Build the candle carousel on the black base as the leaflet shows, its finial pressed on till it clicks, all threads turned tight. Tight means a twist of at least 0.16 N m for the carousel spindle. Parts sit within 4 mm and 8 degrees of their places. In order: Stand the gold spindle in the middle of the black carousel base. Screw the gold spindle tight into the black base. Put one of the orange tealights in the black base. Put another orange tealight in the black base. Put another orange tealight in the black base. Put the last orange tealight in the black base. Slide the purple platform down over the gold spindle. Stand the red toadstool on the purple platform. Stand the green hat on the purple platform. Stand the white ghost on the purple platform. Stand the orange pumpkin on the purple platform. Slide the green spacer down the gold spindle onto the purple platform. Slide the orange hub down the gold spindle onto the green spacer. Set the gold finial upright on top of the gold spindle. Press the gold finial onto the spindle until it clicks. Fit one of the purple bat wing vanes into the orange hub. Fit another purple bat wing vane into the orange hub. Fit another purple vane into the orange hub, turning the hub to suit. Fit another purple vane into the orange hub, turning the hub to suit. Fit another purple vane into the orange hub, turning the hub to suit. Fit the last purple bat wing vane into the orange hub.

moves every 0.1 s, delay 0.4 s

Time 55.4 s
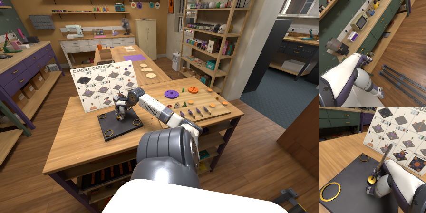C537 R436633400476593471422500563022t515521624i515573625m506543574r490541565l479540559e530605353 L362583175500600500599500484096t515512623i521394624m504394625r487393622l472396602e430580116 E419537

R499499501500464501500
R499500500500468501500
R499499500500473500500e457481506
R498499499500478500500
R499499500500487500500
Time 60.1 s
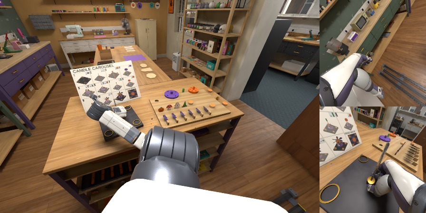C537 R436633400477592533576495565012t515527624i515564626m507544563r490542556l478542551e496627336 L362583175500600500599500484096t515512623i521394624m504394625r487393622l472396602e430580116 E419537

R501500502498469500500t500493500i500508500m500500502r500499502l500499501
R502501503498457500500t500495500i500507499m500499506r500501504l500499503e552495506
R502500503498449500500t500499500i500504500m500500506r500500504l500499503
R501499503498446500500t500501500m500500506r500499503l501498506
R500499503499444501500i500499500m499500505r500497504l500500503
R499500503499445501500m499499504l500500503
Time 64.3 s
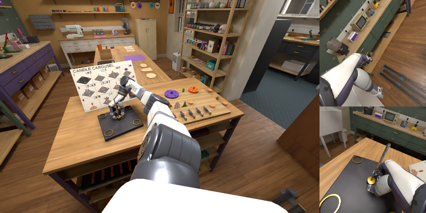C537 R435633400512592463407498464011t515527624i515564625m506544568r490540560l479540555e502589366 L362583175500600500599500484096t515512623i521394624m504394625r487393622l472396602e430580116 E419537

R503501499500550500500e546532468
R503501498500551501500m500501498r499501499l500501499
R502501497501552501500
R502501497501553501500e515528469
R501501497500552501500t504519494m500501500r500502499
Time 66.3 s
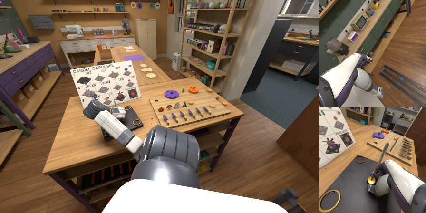C537 R436633400482591537586497551012t515528624i516564625m506545563r490543556l478542551e486628330 L362583175500600500599500484096t515512623i521394624m504394625r487393622l472396602e430580117 E419537

R500500500499498500500t500501500i500499500e495504492
R500500500499491500500t500498500i500502500e499508487
R501500500498481500500t500496500i500504500e507510484
R502501502498467500500t500494500i500506500m500500502r500499502l500499501
R503501503498455500500t500496500i500506499m500498506r500498504l500499503
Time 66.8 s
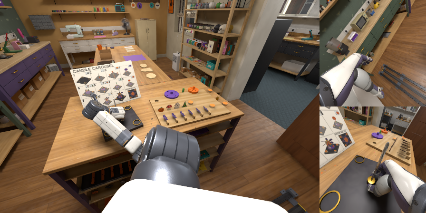C537 R436633400482592536586497551012t515527624i516565625m506545563r490543556l478542551e484629329 L362583175500600500599500484096t515512623i521394624m504394625r487393622l472396602e430580116 E419537

R503500504499447500500i500503499m500498507r500497505l501498506
R502499504499443500500i500501500m500499507r500499506
R500499503500441500500m500500505l501500502e557487520
R499499503500441501500m500500504r500501503l500500502
R499500504499441502500r500500502l501499502
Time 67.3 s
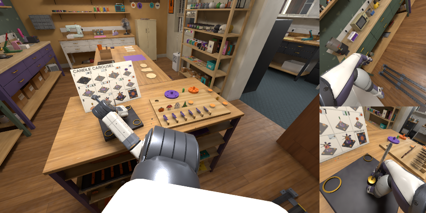C537 R436634400468593519549499587021t514522624i516572625m506544567r490542559l478540553e499633326 L362583175500600500599500484096t515512623i521394624m504394625r487393622l472396602e430580117 E419537

R499499504499440502500r500500502l501499503e523470536
R498499504499441502500l500500502e505468538
R497499503499442502500r500499501e488465541
R495499502499441502500
R495499501500442502500
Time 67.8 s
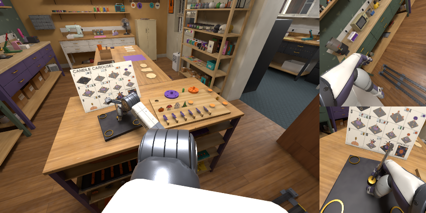C537 R436634400468593481450500587021t514522624i516573625m506543574r490541564l479539558e521622340 L362583175500600500599500484096t515512623i521394624m504394625r487393622l472396602e430580116 E419537

R497498501500450502500
R499499501500457501500
R499499500500463501500
R499499500500470500500
R499499500500477500500
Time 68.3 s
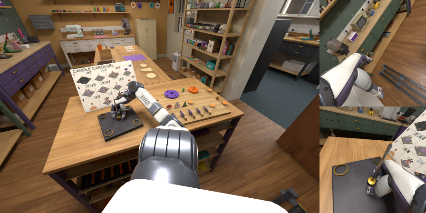C537 R435634400497592461400498503021t514522624i516573625m506543574r490540566l478539559e508602359 L362582175500600500599500484096t515512623i521394624m504394625r487393622l472396602e430580116 E419537

R500499500500488500500
R500499500500496500500
hold
hold
Rt501501501i500498500
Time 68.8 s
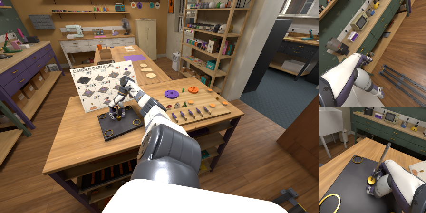C537 R435633400517592465413497451021t514522624i516573625m506543574r490540566l478539559e490590365 L362583175500600500599500484096t515512623i521394624m504394625r487393622l472396602e430580116 E419537

Rt501504501i500495500
hold
Rt500506500i499495500
Rt500506500i500495500
Rt500501500i500495500
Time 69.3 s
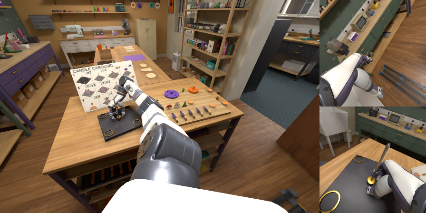C537 R435633400517592465413497450020t515522624i516572626m506543574r490540566l478539559e489590365 L362583175500600500599500484096t515512623i521394624m504394625r487393622l472396602e430580116 E419537

Rt500500499i500494500
Rt500508498i500493498
Rt501517496i502487496m500500497r500500498l501500498
Rt502524493i503482493r500500497
Ri503482493m500500497r500500497l501501497
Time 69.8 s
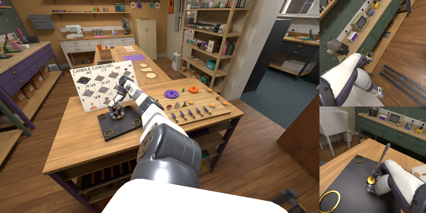C537 R435633400517592465413497450013t515526625i515566626m506543574r490540566l478539559e489589365 L362582175500600500599500484096t515512623i521394624m504394625r487393622l472396602e430580116 E419537

R500500500500506500500t502523493i503480493m500500497r500500497
R501500500500514500500m500500497r500500497l501500498
R501500501500523500500m500500497r500500497l500500498
R502501501500530501500
R502501500500534501500i503481493m500500497r500500497l500500498
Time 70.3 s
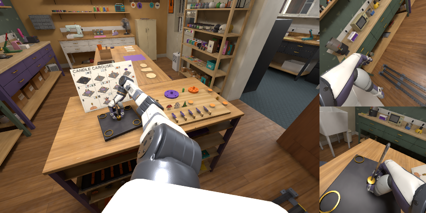C537 R435633400517592465413497451011t515527625i515564625m507543571r490540563l479540557e490590365 L362582175500600500599500484096t515512623i521394624m504394625r487393622l472396602e430580116 E419537

R502501500500541500500
R503501500500549500500m500500497r500501498l500501498
R504501500501554501500
R504501499501554501500
R503501499500553501500m500501498r499501499l500501499
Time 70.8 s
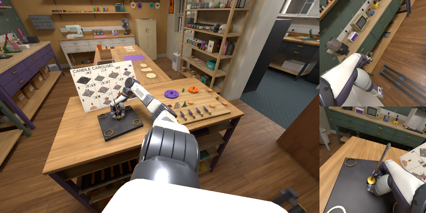C537 R435633400499592461400497496011t515527625i515564625m507544566r490540559l479540554e512602359 L362582175500600500599500484096t515512623i521394624m504394625r487393622l472396602e430580116 E419537

R502501498500553501500e506529466
R502501498500554501500
R501500497500554501500m500501500r500501499l500500499
R500500497500554500500
R500500498500554500500
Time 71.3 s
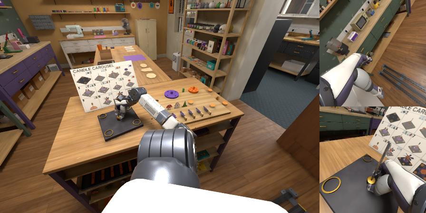C537 R436633401468592478437497577011t515528625i515564625m507544563r490541557l478541552e527619341 L362583175500600500599500484096t515512623i521394624m504394625r487393622l472396602e430580117 E419537

R499500498500553500500
R499500498500549499500
R499500499500539499500
R499500499500528499500e467497501
R500500500500516499500
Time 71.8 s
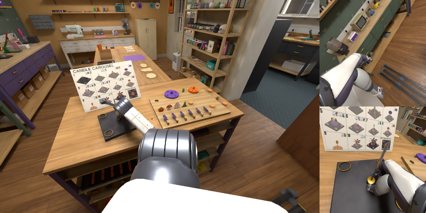C537 R436633400462592513526497597012t515528625i515564625m507545563r490542556l478542551e508631329 L362583175500600500599500484096t515512623i521394624m504394625r487393622l472396602e430580117 E419537

hold
hold
R500500500500499499500t502518495i503484495r500501500
R500500500500497499500t501507499i501494499
R500500501499491499500t500499500i500501500r500499500
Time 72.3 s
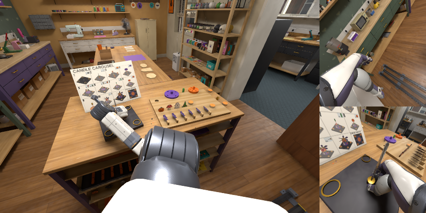C537 R436633400474591531571496571012t515528625i515564625m507545563r490542556l478542551e493631328 L363583175500600500599500484096t515512623i521394624m504394625r487393622l472396602e430580116 E419537

R501500501498483499500t500497500i500503500r500499500
R501501502498469499500t500495500i500504500
R501501503497458500500t500493500i500507500m500499505r500498502l500499501
R502500504498451500500t500496500i500505500m500499506r500499506l501498505e552491513
R501499504498447500500m500500506r500499505l501499504e552484518
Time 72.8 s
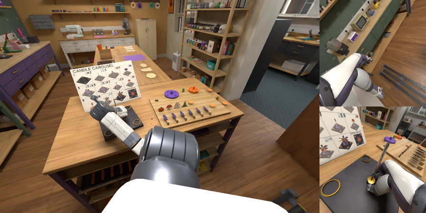C537 R436633400472592528565496576014t515526625i515566626m507545563r490542556l478542551e496631329 L362583175500600500599500484096t515512623i521394624m504394625r487393622l472396602e430580117 E419537

R500499503499445500500m499500506l501499503
R499499503499445501500t500501500m499499505r500500502l500500502
R499500503499446501500i500499500m500500502r500500502
R498499504499446502500i500499500m500500502r500500502l500500502
R497500503499448502500r500500502e493470532
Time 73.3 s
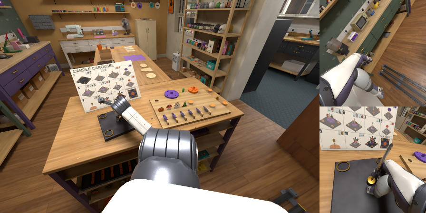C537 R436633400464593498492499600023t515520625i515573626m507545569r490540561l479540555e519625336 L362582175500600500599500484096t515512623i521394624m504394625r487393622l472396602e430580116 E419537

R497500503499452502500r500500502l500500502
R498499502500461502500r500500502
R499498501500473501500
R500499500500486500500r500500501l501500501
R500499500500495500500
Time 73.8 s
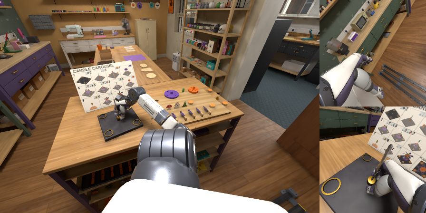C537 R436634400480593468415500553021t515521625i515572626m506544574r490540564l478539557e522611351 L362583175500600500599500484096t515512623i521394624m504394625r487393622l472396602e430580116 E419537

hold
hold
hold
Rt500506500i500494500
hold
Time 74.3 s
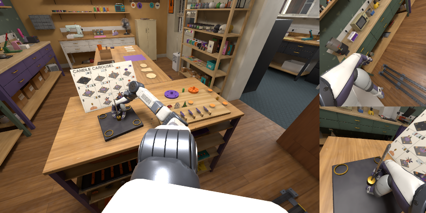C537 R436633400491592463402499522021t515521625i515572626m506544574r490540566l479539559e517606356 L362583175500600500599500484096t515512623i521394624m504394625r487393622l472396602e430580116 E419537

Rt500506500i500494500
Ri500494500
Rt500501500i500494500
Rt501509498i501492498
Rt502523492i503479492m500500498r500500498l500500498
Rt504536485i506468485m500500497r500500497
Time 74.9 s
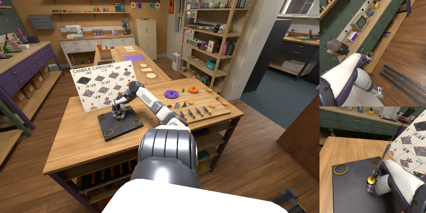C537 R436633400491592463403499522014t515526625i515567626m506544574r490540566l479540559e517606356 L362583175500600500599500484096t515512623i521394624m504394625r487393622l472396602e430580116 E419537

R500500500500503500500t504539482i506465482m500500497l500500497
R501500500500510500500i507465482m500500497r500500497
R501500500500520500500m500500497r500500497l501501498
R501500500500529500500m500500497r500500497l501501498
R502500499500536500500m500500497r500500497l500501498
R502500499500540500500
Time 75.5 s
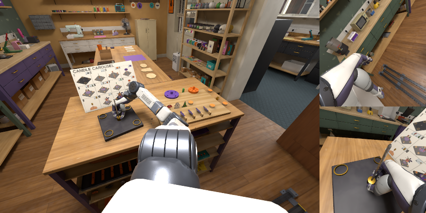C537 R436633400489592463404499528010t515529624i516564625m506544571r490540563l479540556e519607355 L362583175500600500599500484096t515512623i521394624m504394625r487393622l472396602e430580116 E419537

R502501499500542501500m500500497r500501497l500500498e508524474
R502500499500542501500
R501501498500541500500m500500497l500501498
R501501498500540499500
R501500499501535500500i506464482m500501498r499501499
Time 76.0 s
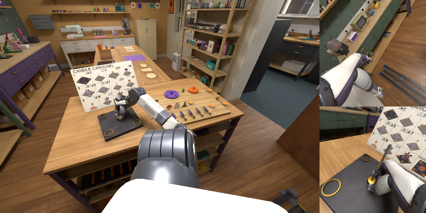C537 R436633400469592477438499579010t515529624i516564625m506544566r490540559l479541553e527617343 L362583175500600500599500484096t515512623i521394624m504394625r487393622l472396602e430580117 E419537

R501500499501526500500
R501500500500518500500
R501500500500513500500t506537483r500502499l500500499
R501500500500510500500
R500500500500509499500
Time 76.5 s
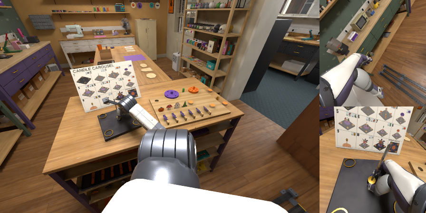C537 R436633400461592500496498600010t514529624i516564625m506545563r490542557l478542552e520626335 L363583175500600500599500484096t515512623i521394624m504394625r487393622l472396602e430580117 E419537

R500500500500509499500
R501500500500510500500
R501500500500510500500
R501500500500509500500
R501500500500509500500
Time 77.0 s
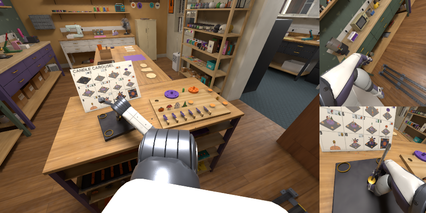C537 R436633400462592507516498599010t514529624i516564625m506545563r490543556l478542551e514628333 L362583175500600500599500484096t515512623i521394624m504394625r487393622l472396602e430580117 E419537

R501500500500510500500
R501500500501510499500
R501500500501510499500t510537483
R501500500500510500500
R501500500500510500500
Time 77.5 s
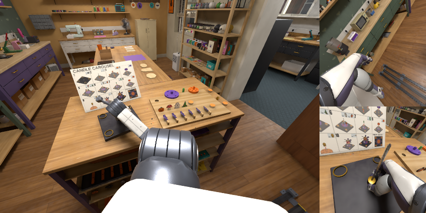C537 R436633400463592513532499595010t512529624i517564626m506545563r490543556l478542551e509629332 L362583175500600500599500484096t515512623i521394624m504394625r487393622l472396602e430580117 E419537

R501500500500510500500
R501500500500510499500
R501500500501510499500
R502500500501510500500t512537483i505464482
R502500499500510500500
